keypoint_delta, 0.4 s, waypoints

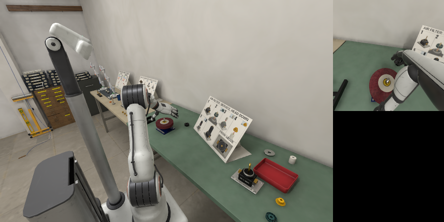R -81 597 1092, -13 92 36, 95 1 33, 136, tips 21 -34 165, 30 169 163, 6 166 167, -18 166 162, -39 158 138. Base. Camera 715, -4 44 89, 100 10 0

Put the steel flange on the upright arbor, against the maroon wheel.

R500491500500500500500501500t501500500i500497502m500500500r500501499l499505496 B500500500
